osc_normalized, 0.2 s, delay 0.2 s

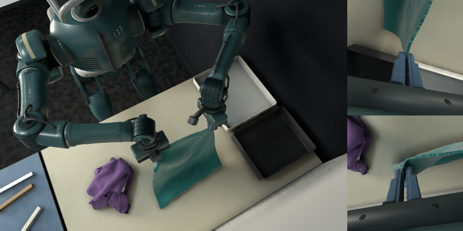R 520 -17 959, 12 0 -99, 0 100 0, 6. L 516 211 960, 19 -1 -98, -98 0 -19, 3. Base. Camera 747 -44 1807, -36 17 -92, 47 88 -2

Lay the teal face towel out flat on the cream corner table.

[-0.118, -0.002, -0.101, -0.004, 0.021, -0.001, 0.87, -0.119, -0.001, -0.105, -0.003, 0.017, 0.001, 0.99, 0.000, 0.000, 0.000]
